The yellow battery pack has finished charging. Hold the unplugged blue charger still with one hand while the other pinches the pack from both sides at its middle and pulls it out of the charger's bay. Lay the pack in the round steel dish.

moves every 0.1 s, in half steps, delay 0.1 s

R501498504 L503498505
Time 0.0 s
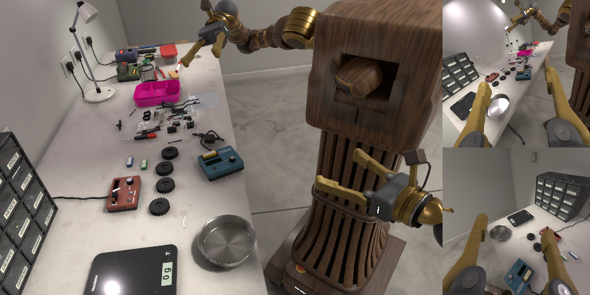C537 R477580456462530412419535547100e519608565 L547605367441507580580498560100e633550350

R497504506502502498500 L495502515498498498500
R484518507507504497495 L483510535495496495496
R470538511514508492500 L466520563493494493500
R457554514520512492485 L451530586490490490492
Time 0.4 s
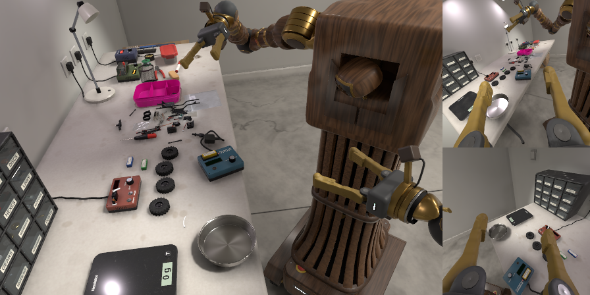C537 R475583456461533414421535550098e519607565 L544607371440509579579497561096e632549350

R451566513525514488500 L444540601488488488500
R449574511527514489490 L441544607486488487493
R451578509527516489500 L441546609487488485500
R456582506527516489490 L439548609485488485492
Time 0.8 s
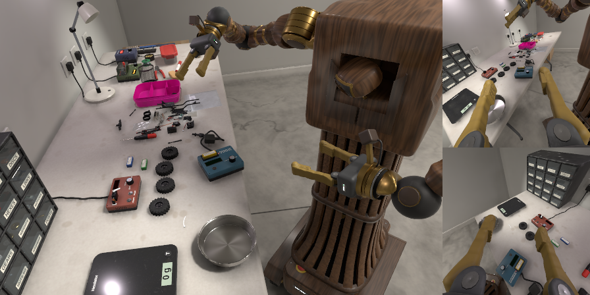C537 R466595457457547423427532560075e516603565 L535614388436519574575496566081e625548353

R463586503527516487500 L439548609485486485500
R469588500527516487490 L441550609486486487492e420530524
R478590498527516489500 L441552609486486487500e420538524
R486592497527516489490 L441556609487488485492
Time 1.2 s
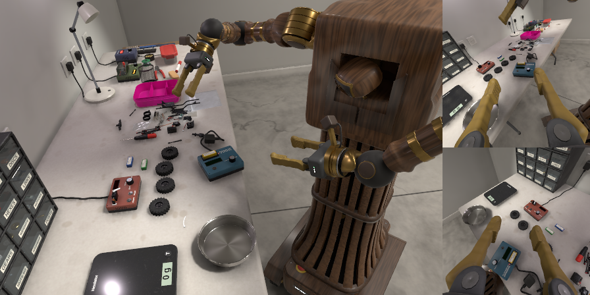C537 R460610457455561435435527571056e511598564 L524622405433530568570496571065e615550356

R494594499529516489500 L440558611487488485500
R502594498527514489500 L442558613487488485500e417566531
R506576499522512490500 L457546596e434564524
R508546501 L479528565493496493500e466560508
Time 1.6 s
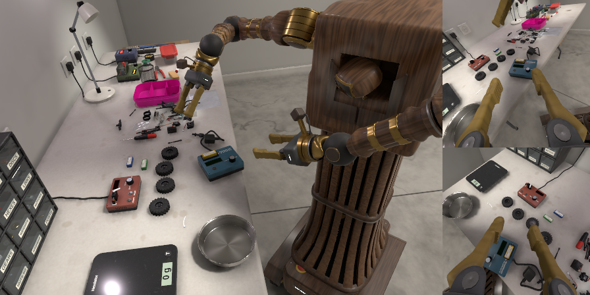C537 R460625456454573449443520580046e505592560 L515631422432540561566496575057e604560359

L499512538e496562489
R506502503502500500490 L508504522498500500493e517568477
R506508503502502498500 L505508536498500498500
R509524504507504497500 L492520543496494497500e460504527
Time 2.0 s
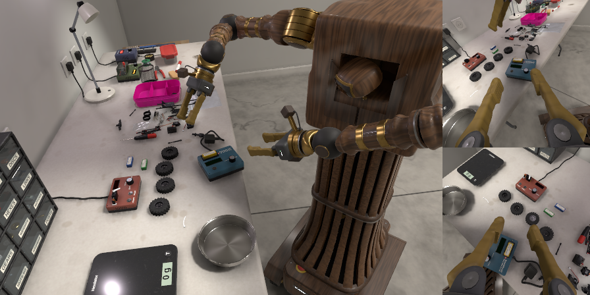C537 R460628456454575452445518581036e503591559 L513633425433542561566496575050e605571356

R511538504511506494500 L482528554493490497500e414440577
R515546505514508492500 L474532560489490496500e401426601
R523558508518510491500 L464542573487490492500e413488592
R531568508522512490500 L451550578488488490500e420524587
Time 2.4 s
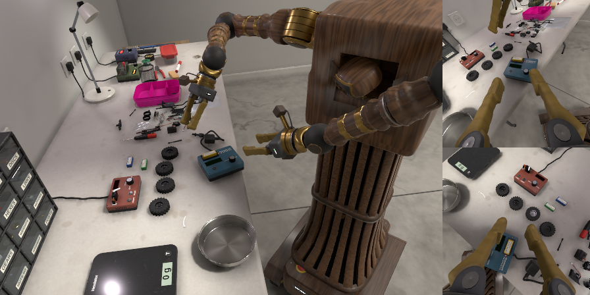C537 R462635456455580460449514585036e499587555 L508638433431547556562497578050e590558373

R539574511524514490500 L443560587488486488500e422546591
R541576518527514489500 L440566592488486488500e427556596
R543568520525514488500 L443566587488488490500e438562590
R541560520522512490500 L449564576490490490500e457590555
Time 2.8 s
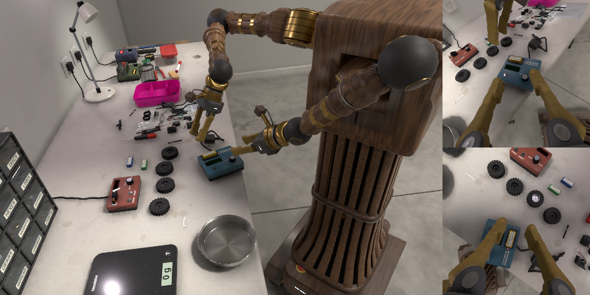C537 R468647457458587475456505590036e492581547 L498649445431555547556499583050e577561391

R502496502500500500500 L504498501500500500500
hold
hold
hold
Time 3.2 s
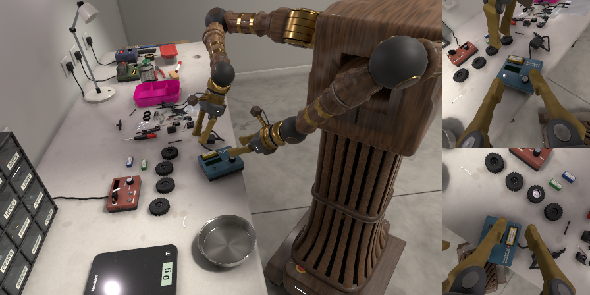C537 R468647457457587475456505590036e492581547 L498649444431555547555499583050e578561391

hold
R503498505 L504498503500500500500
hold
L504498503
